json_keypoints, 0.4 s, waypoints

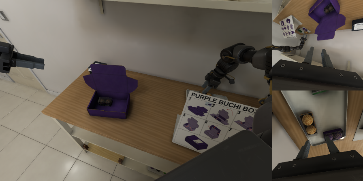R 462 -681 95, 13 16 -98, -72 69 2, 53. L 618 138 420, 8 -84 -53, 100 9 0, 28. Base. Head -24 46. Camera 124 -33 673, 64 -28 -72, -40 -91 0
{"right": {"points": [446.7, -700.3, 212.7, 488.3, -706.6, 94.6, 435.7, -656.3, 95.8]}, "left": {"points": [609.2, 239.0, 483.5, 642.2, 139.8, 420.0, 594.8, 135.5, 419.9]}, "base": [0.0, 0.0, 0.000], "head": [-0.417, 0.803]}

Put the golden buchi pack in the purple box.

{"right": {"points": [425.3, -753.0, 214.7, 468.0, -760.4, 97.0, 415.9, -709.5, 97.4]}, "left": {"points": [609.4, 238.9, 483.4, 642.4, 139.7, 419.9, 595.0, 135.5, 419.8]}, "head": [-0.414, 0.802]}
